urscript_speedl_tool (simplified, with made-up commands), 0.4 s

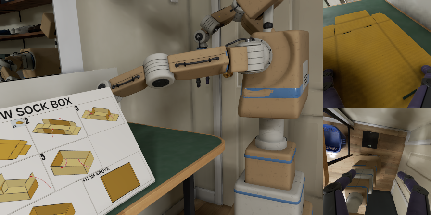R 205 208 1517, 1 100 0, 50 0 86, 100, tips 0 -59 146, 0 58 146. L -366 379 914, -62 70 -37, -51 0 86, 126, tips 0 101 127, 0 -103 128. Base. Camera 379, -1 21 98, 100 6 0

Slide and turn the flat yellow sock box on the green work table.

right: speedl(in_tool([0.000, 0.000, 0.000, 0.00, 0.00, 0.00]), a=5)
right: rq_move(53)
right: set_thumb([0.000, 0.000, 0.000])
right: set_index([0.000, 0.000, 0.000])
left: speedl(in_tool([-0.033, 0.030, -0.027, 0.00, -0.04, 0.00]), a=5)
left: rq_move(0)
left: set_thumb([0.000, 0.004, -0.001])
left: set_index([0.000, 0.001, 0.002])
set_base([0.000, 0.000, 0.000])
